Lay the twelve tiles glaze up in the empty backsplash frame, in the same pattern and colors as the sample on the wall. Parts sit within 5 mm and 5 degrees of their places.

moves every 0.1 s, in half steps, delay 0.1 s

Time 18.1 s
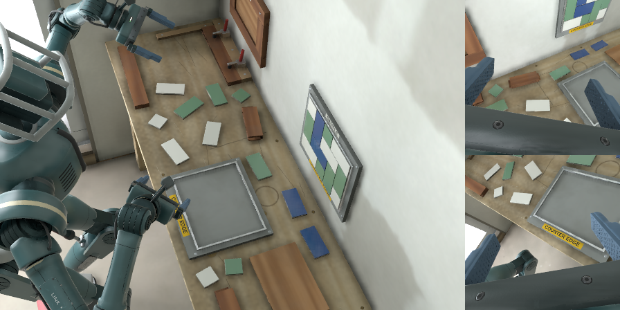C551 R467811478524560576588520456110e431824381 L461782582588544485474519405110e375808631

hold
B503497500
B509490500
B516483500
B520480500
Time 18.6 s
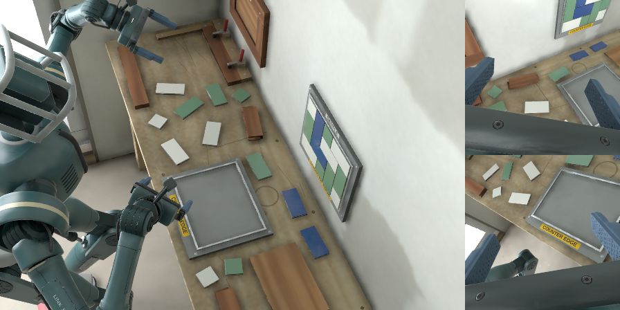C551 R469811476524560576588520456110e433824380 L464782580589544485474519405110e377808630

B517483500
B509491500
hold
hold
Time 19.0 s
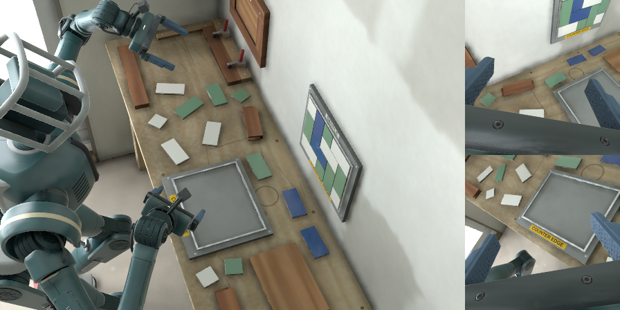C551 R476812470524560576588520456110e440824374 L471782574588544485474519405110e385808624

hold
hold
hold
L502510501499500502500
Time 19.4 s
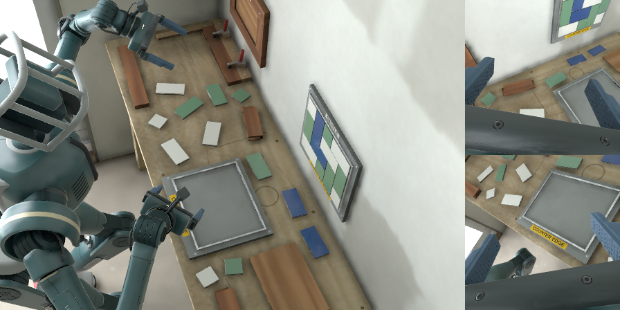C551 R476811471524560576588520456110e440824374 L470782575588544485474519405110e384808624

L504526502498498504500
L510556502498496506500
L516582504496494509500
L521596506495494511500
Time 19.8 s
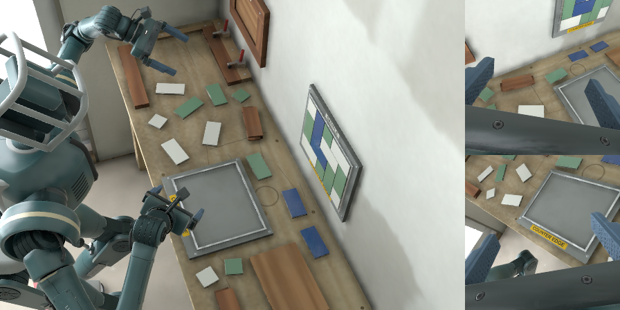C551 R476811471524560576588520456110e440824374 L472790575587547486476517405110e386814623

L524596505495494511500
L526596506497494514500
L529594508497494514500
L529596508495494511500
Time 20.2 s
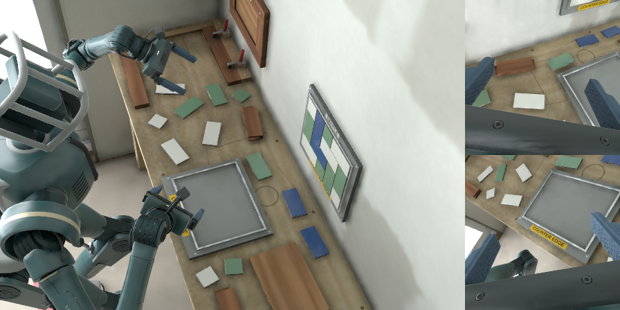C551 R476811471524560576588520456110e440824374 L477811577583554488479512403110e386828618

L527598507495494511500
L527596507495494513500
L529594508497494512500
L529596508497494512500
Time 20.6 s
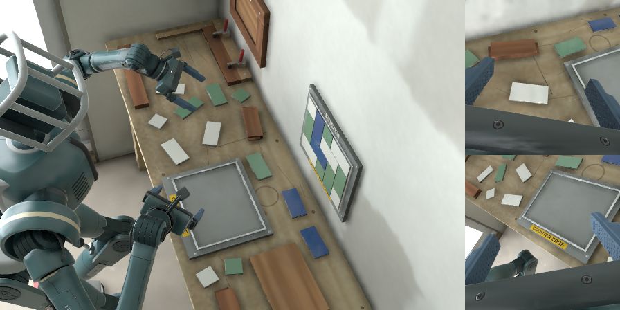C551 R476811471524560576588520456110e440824374 L483832578578561490482507402110e384836614

L527598507495494511500
L526600506495494511500
L522600505495496511500
L514584503496496509500
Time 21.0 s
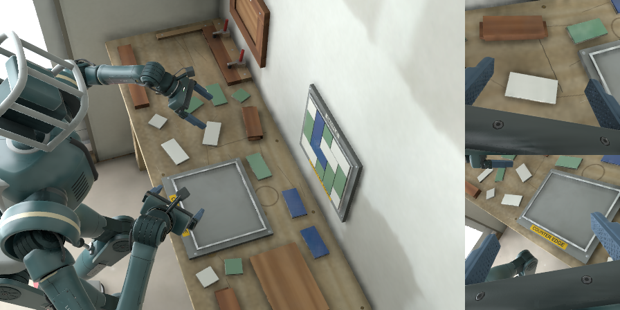C551 R476811471524560576588520456110e440824374 L489854579573567491486503401110e384843610

L507568503497496507500
L504538502
hold
hold
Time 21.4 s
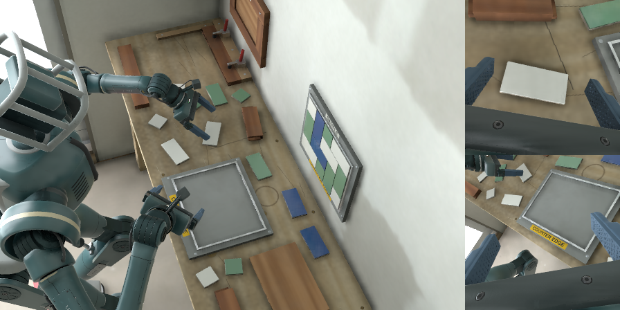C551 R476811471524560576588520456110e440824374 L490866580571570491488500401110e383848606

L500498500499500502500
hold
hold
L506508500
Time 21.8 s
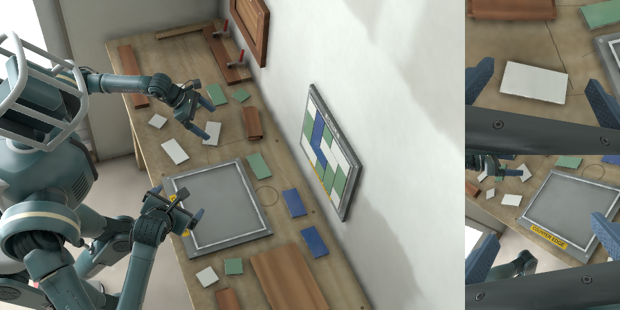C551 R476811471524560576588520456110e440824374 L490866580570571491488500401110e384848607

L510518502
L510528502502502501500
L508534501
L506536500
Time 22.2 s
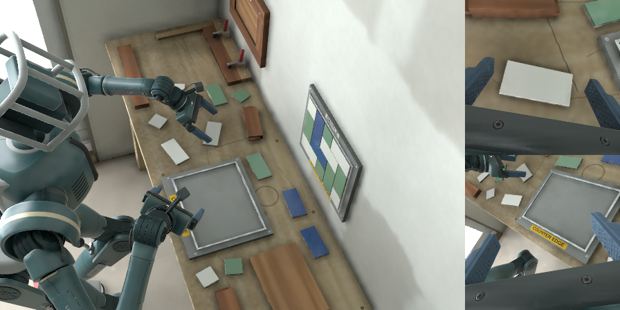C551 R476811471524560576588520456110e440824374 L492870580570571491487500401110e384849606

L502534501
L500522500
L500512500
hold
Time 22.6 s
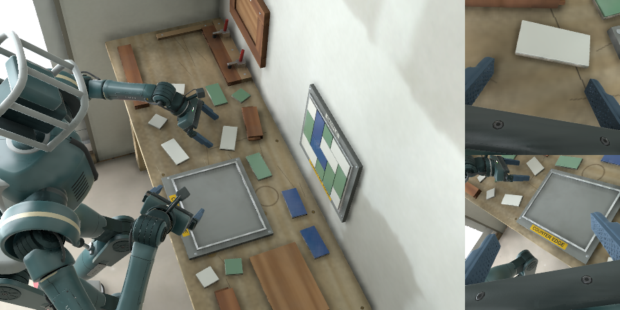C551 R476811471524560576588520456110e440824374 L493876580570571491487500401110e383851604

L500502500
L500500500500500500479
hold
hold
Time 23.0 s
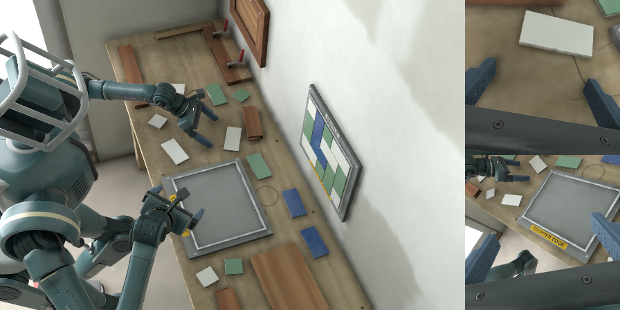C551 R476811471524560576588520456110e440824374 L493877580570571491487500401101e383851604

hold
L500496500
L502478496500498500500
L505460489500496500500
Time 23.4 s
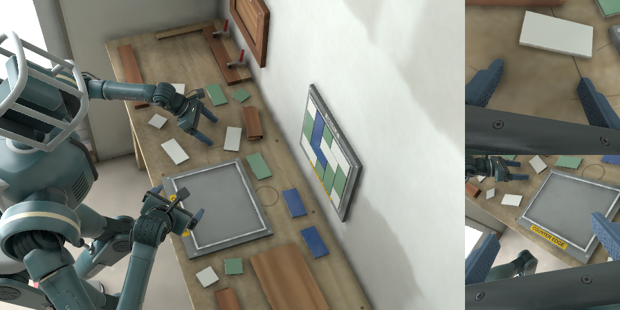C551 R476811471524560576588520456110e440824374 L493876580570571491487500401089e383851604

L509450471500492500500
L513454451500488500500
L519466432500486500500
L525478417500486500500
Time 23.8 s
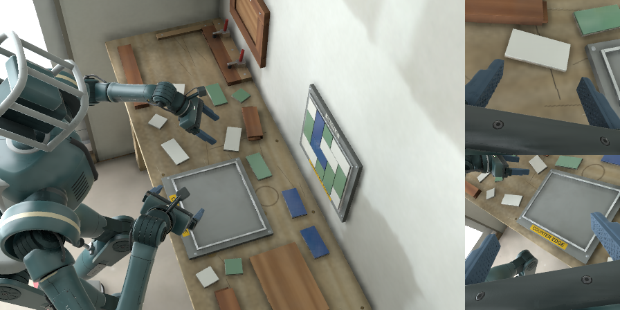C551 R476811471524560576588520456110e440824374 L495866572570571496494501400089e390853602

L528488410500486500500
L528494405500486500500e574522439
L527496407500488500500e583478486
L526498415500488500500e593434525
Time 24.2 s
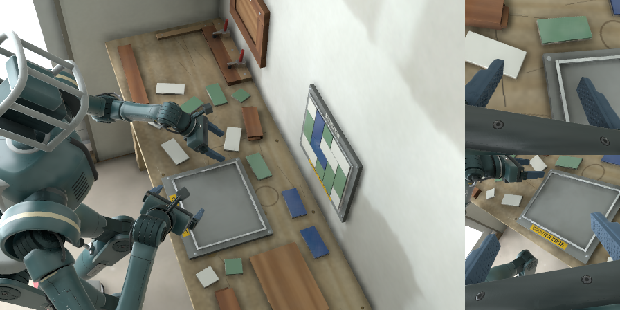C551 R476811471524560576588520456110e440824374 L501864552570571503504500400089e406859589

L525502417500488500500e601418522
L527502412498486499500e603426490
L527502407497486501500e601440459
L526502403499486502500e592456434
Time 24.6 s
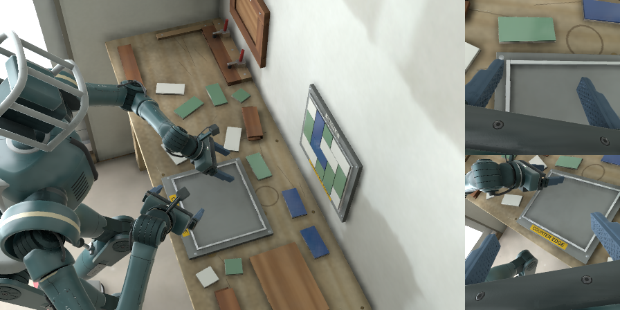C551 R476811471524560576588520456110e440824374 L507863533570570511515501401089e427844591

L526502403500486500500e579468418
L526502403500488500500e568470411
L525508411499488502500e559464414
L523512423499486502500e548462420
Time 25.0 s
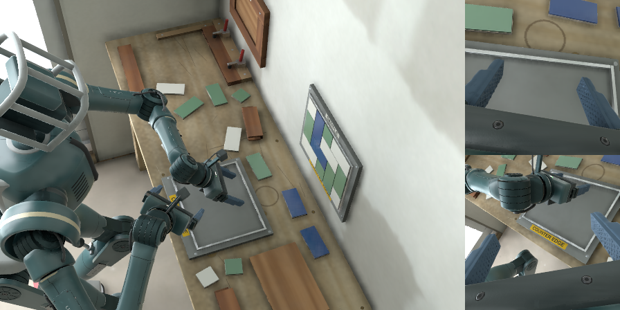C551 R476812471524560576588520456110e440824374 L513864512568571518525501403089e445836574

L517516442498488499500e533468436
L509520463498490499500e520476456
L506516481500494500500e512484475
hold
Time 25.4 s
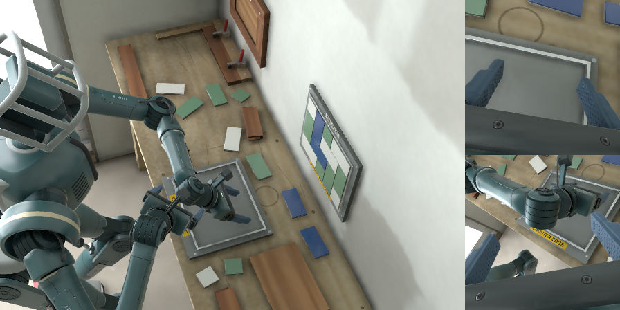C551 R476811471524560576588520456110e440824374 L516868501566571524534501406089e453829559

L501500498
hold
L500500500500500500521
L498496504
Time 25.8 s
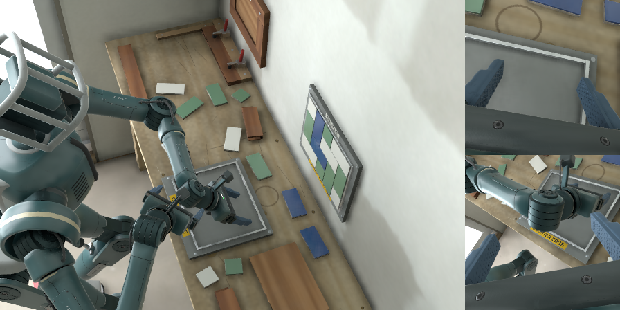C551 R476811471524560576588520456110e440824374 L516868501566571524534501406089e454828558

L499490508500502500500e503484514
L499484523500508500500e505468536
L497482544500512500500e502454564
L493486566500514500500e491456585
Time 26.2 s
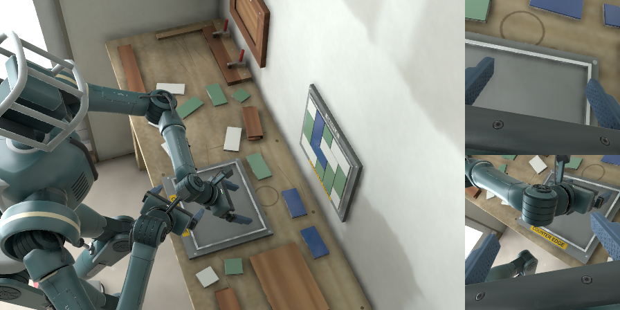C551 R476811471524560576588520456110e440824374 L516866504567571522530501405110e454825562

L490492582500516500500e475470600
L490496595499516502500
L491498602499516502500
L490498604500516500500
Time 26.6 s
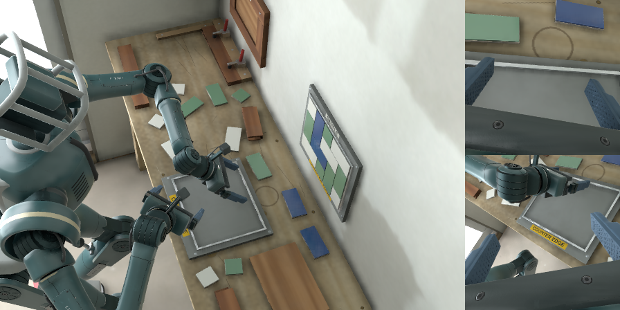C551 R476811471524560576588520456110e440824374 L514864523569571514519501402110e450818582

L490500604500516500500
L490500604500514500500e426476587
L490500606500514500500e418480579
L490502606500516500500
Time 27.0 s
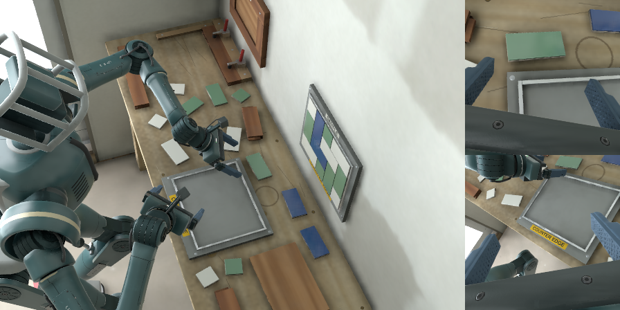C551 R476811471524560576588520456110e440824374 L512864546570571505507501400110e435814603

L490506606500516500500
L490510595500516500500
L492516583500516500500
L493524564500514500500
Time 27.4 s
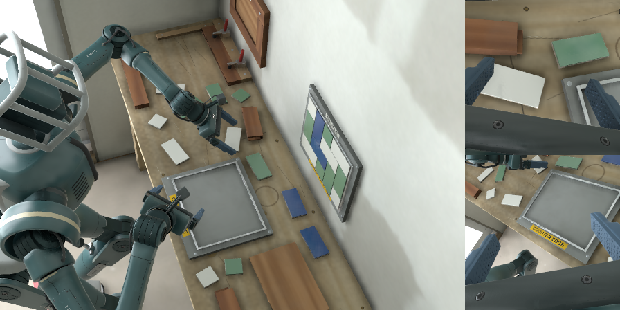C551 R476811471524560576588520456110e440824374 L509865567570571496495500400110e417811616

L496528542500510500500
L498520521500506500500
L500508506
hold
